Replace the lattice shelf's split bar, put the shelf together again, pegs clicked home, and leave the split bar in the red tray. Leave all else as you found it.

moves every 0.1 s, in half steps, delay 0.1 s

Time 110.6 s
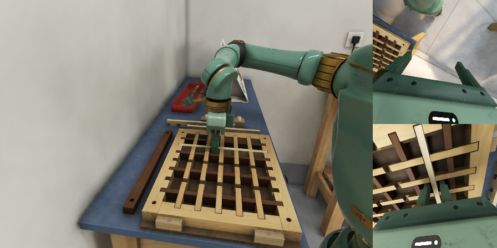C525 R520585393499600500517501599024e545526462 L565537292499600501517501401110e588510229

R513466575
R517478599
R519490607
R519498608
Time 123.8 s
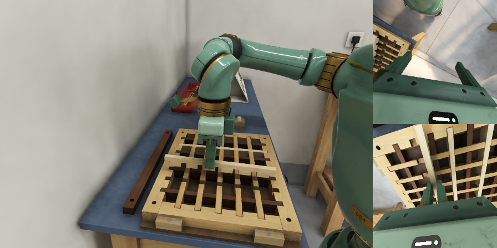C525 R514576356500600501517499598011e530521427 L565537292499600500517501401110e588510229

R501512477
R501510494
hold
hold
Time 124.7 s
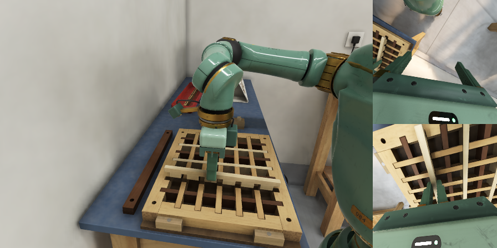C525 R514578353499600500517500598011e529523424 L565537292499600501517501401110e588510229

R502518500
R500522500
R500518502
R500514502
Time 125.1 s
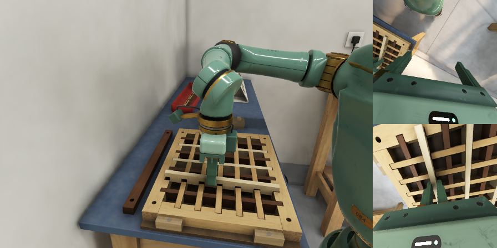C525 R514583353500600500517500599011e529526424 L565537292499600501517501401110e588510229

R500510500
R500510500
R500510500
R500508500
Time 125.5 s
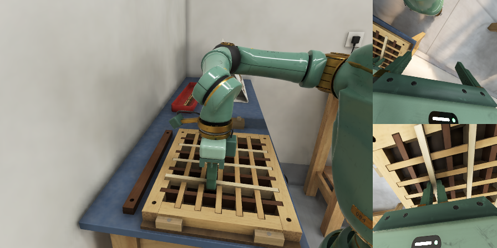C525 R514585353499600500517500598011e528527424 L565537292499600501517501401110e588510229

hold
hold
hold
R500504500
R500508500500500502513
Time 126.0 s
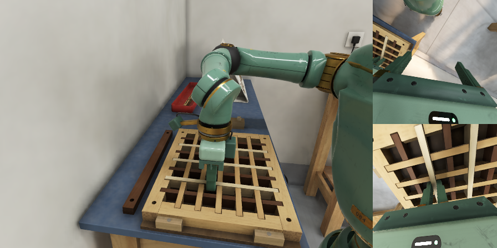C525 R514586353500600500517500598011e528528424 L565537292499600501517501401110e588510229

hold
hold
R502500501
hold
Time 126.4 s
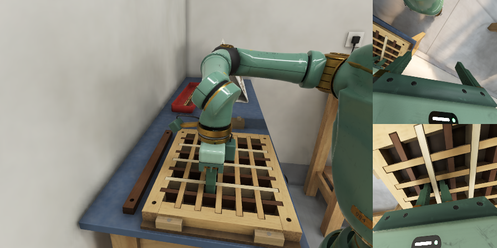C525 R514587353499600500517500599024e528528424 L565537292499600501517501401110e588510229

hold
hold
R500482500
R498464500500498500500
R490458509500486500500
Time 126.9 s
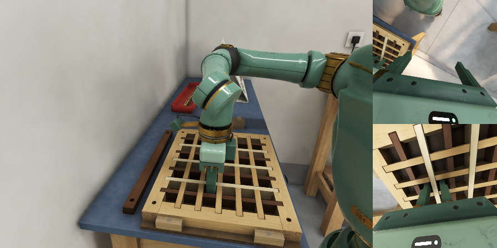C525 R513584353499600500517500599024e529526424 L565537292499600501517501401110e588510229

R481464517500474500500
R474474522500466500500
R471484525500464500503
R471490525500464500500
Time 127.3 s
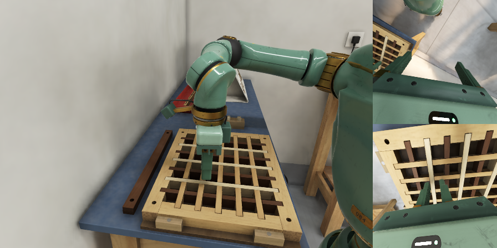C525 R509578357499600500497500600024e530521427 L565537292499600501517501401110e588510229

R471492525500464500500
R471494525500464500500
R472496523500462500500
R472496523500462500500
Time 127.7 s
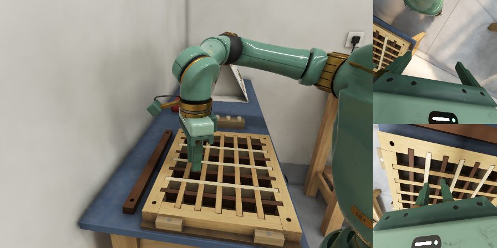C525 R503576362500600500470500595027e531519430 L565537292499600501517501401110e588510229

R471498525500464500503
R471498525500464502500
R471498525500462502500
R473500525500462500500
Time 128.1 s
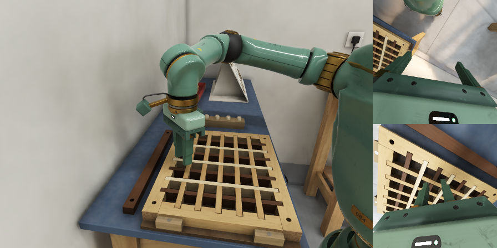C525 R496576368499600500444500583030e531518432 L565537292499600501517501401110e588510229

R471500523500464500500
R471500523500464500500
R471500525500462500503
R473502525500462502500
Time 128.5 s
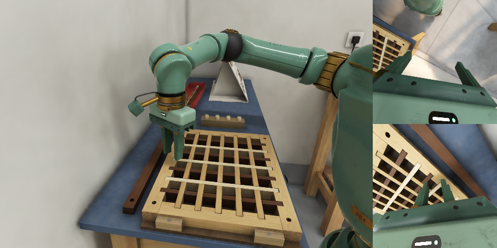C525 R490576373500600500423500564030e532518432 L565537292499600501517501401110e588510229

R473504525500464502500
R471504525500464500500
R471506523500464500500
R472512523500464500500
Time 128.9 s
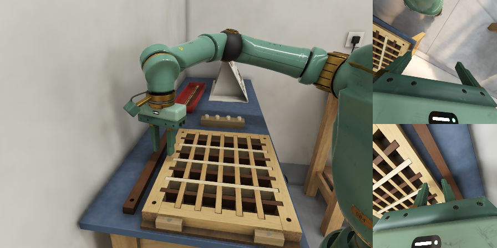C525 R483577378500600499409500541033e532518432 L565537292499600501517501401110e588510229

R474518522500466500500
R479522517500474502500
R486524511500482502500
R495518505
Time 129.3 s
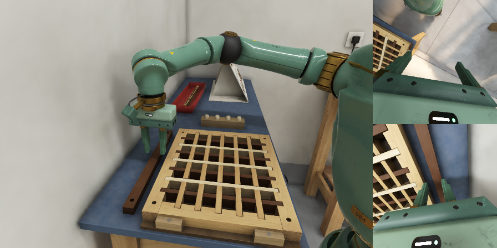C525 R478582382500600499402500520033e531521432 L565537292499600501517501401110e588510229

R500506502500498500500
hold
hold
R500500500
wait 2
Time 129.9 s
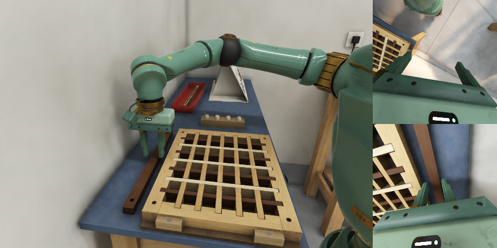C525 R477583383500600499402500517033e531522432 L565537292499600501517501401110e588510229

hold
R502510500
R500520500
R500524500
R500518500
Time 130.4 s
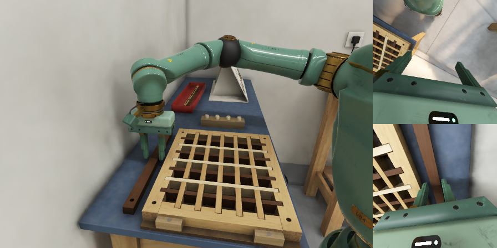C525 R477586383500600500402500517033e530524432 L565537292499600501517501401110e588510229

R502508500
R502502501
hold
R500500500500500500467
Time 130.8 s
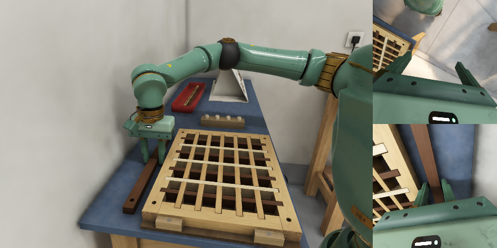C525 R477588383500600499402500517033e530524432 L565537292499600501517501401110e588510229

hold
R502498500
hold
hold
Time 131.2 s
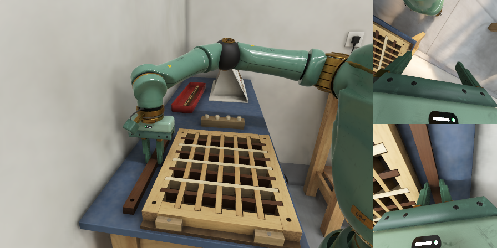C525 R477588383500600499402500517023e530524432 L565537292499600501517501401110e588510229

hold
R500490500
R502478500
R514460497
R527446492
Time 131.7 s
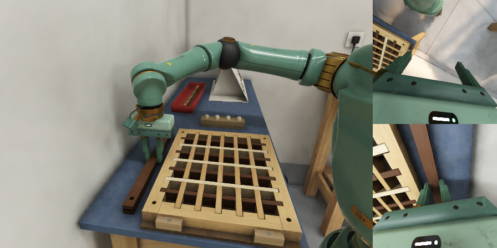C525 R478586382500600500402500517023e531522432 L565537292499600501517501401110e588510229

R547450483
R560464476
R549488480
R530508489
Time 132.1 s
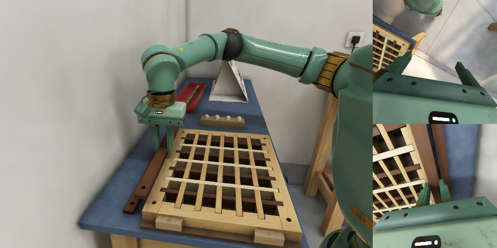C525 R488577379499600500402499517023e533517436 L565537292499600501517501401110e588510229

R515514494
R506510499
R502506500
hold
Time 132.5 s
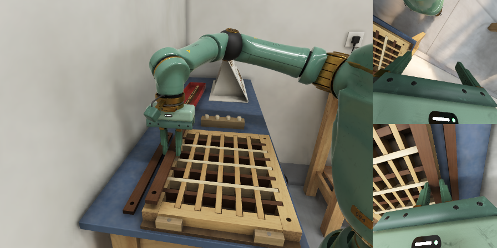C525 R490579378500600500402500517023e533518436 L565537292499600501517501401110e588510229

R500500500
hold
hold
R500506500
R500514500
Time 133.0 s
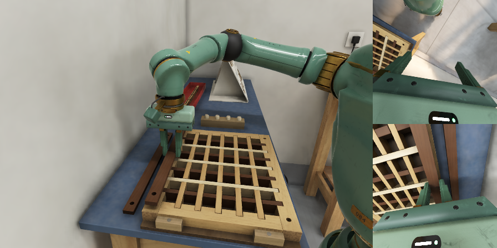C525 R490580378500600500402500517023e533519436 L565537292499600501517501401110e588510229

R500514500
R502510501500500500511
R502506501
hold
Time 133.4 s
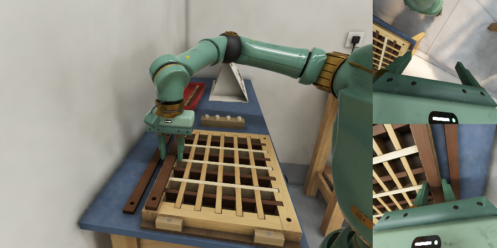C525 R490583378500600500402500517034e532520436 L565537292499600501517501401110e588510229

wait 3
R500488500
R496474501
R474462510
R452462522
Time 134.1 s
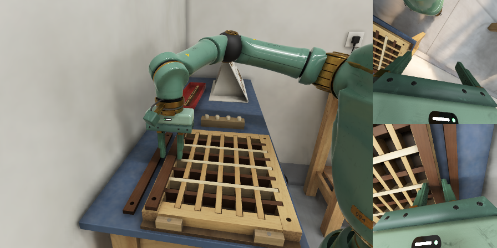C525 R489579378500600500402500517034e533518435 L565537292499600501517501401110e588510229

R444498525
R450536522
R470550513
R489540505
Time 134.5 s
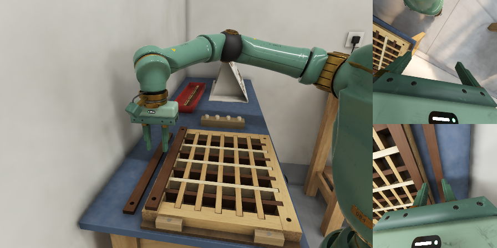C525 R478581383500600499402501517034e531521432 L565537292499600501517501401110e588510229

R498524500
hold
R502502500
hold
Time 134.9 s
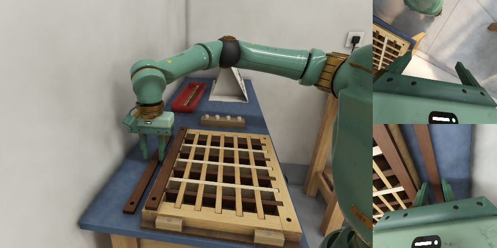C525 R477586383500600500402500517034e531523432 L565537292499600501517501401110e588510229

hold
hold
R500510500
R500522500
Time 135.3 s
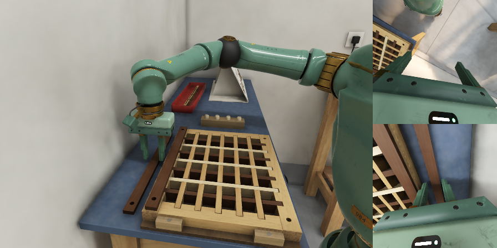C525 R477587383500600500402500517034e530524432 L565537292499600501517501401110e588510229

R500524500
R502518501
R502508501
hold
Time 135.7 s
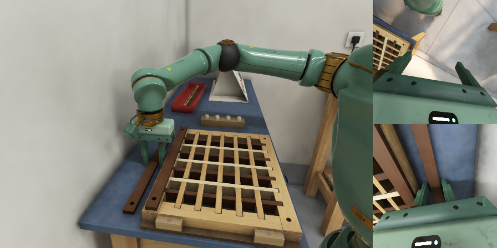C525 R477591383500600500402500517034e530526432 L565537292499600501517501401110e588510229

hold
R500500500500498500466
hold
hold
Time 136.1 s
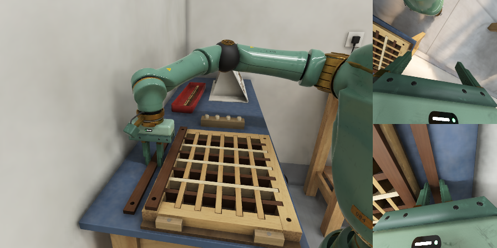C525 R477591383500600499401500517023e530526432 L565537292499600501517501401110e588510229

R502498500
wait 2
R500490500
R502478500
R508454498
R518434498
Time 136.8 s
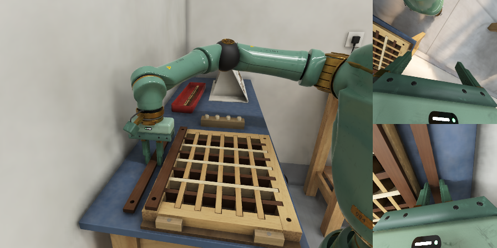C525 R477588383500600500401500517023e531523432 L565537292499600501517501401110e588510229

R539428493
R565436487
R584460482
R596482482
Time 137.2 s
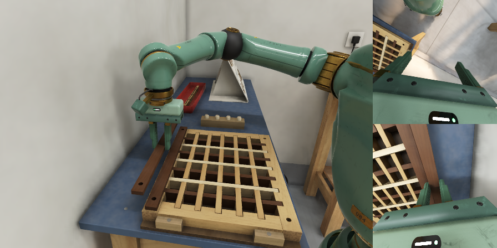C525 R487574381499600500401499517023e534515438 L565537292499600501517501401110e588510229

R600496481
R600502479
R602504478
R602504480
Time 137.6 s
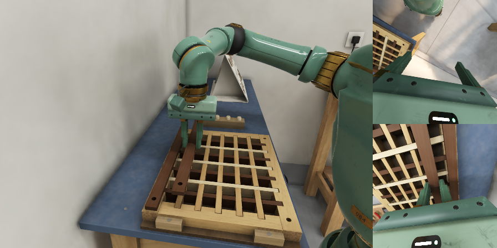C525 R508574376499600500401499517023e537514444 L565537292499600501517501401110e588510229

R604502480
R602504478
R600504479
R602506478
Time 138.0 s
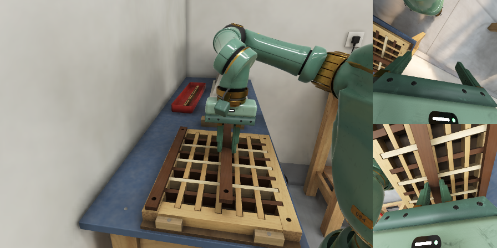C525 R530575372499600500401499517023e537515444 L565537292499600501517501401110e588510229

R600508479
R592510481500500500500
R571516486
R547520489
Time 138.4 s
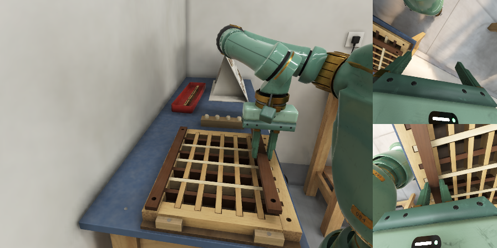C525 R550577368498600501401498517023e534516437 L565537292499600501517501401110e588510229

R523516495
R508510498
R502506500
hold
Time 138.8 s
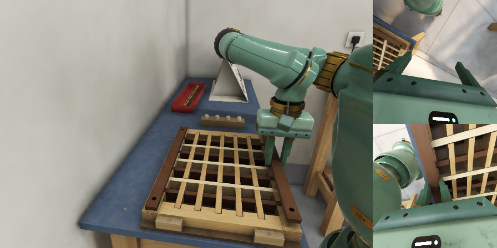C525 R554580367499600500401499517023e533518436 L565537292499600501517501401110e588510229

hold
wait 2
R500506500
R500514500
R500514502
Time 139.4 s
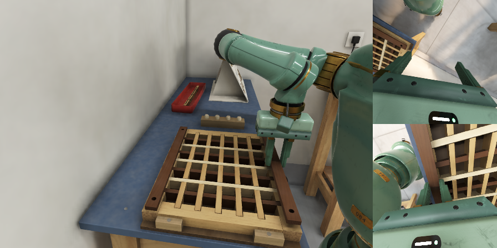C525 R554581367499600500401499517023e532519435 L565537292499600501517501401110e588510229

R502510501498502500511
R502506500
R500502500500500500500
hold
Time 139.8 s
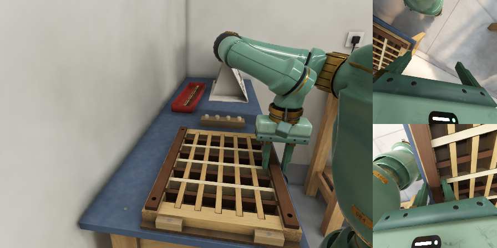C525 R554583367499600500402499518034e532520436 L565537292499600501517501401110e588510229

hold
hold
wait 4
R500488500
R497476507
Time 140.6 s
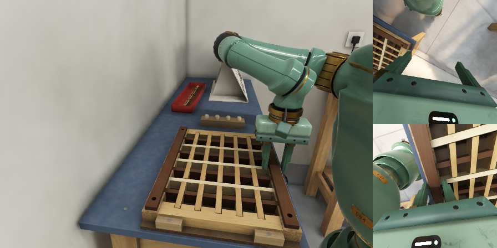C525 R553583367499600500401499517034e532519436 L565537292499600501517501401110e588510229

R490470537
R481472570
R472478593
R471488603502500500497
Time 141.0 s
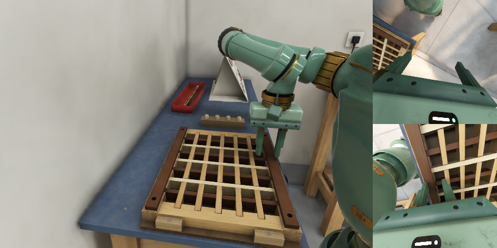C525 R550577380499600499402499517034e540517452 L565537292499600501517501401110e588510229

R469492604
R469494604
R469496606
R469498606
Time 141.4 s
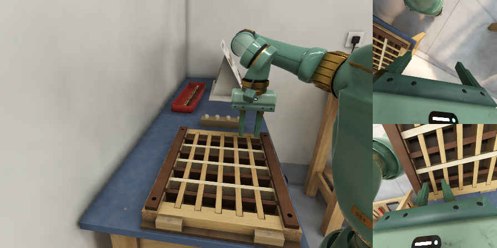C525 R543576402499600499401499517031e559521473 L565537292499600501517501401110e588510229

R467500606
R469500604502500500497
R469500606502500500497
R467502606
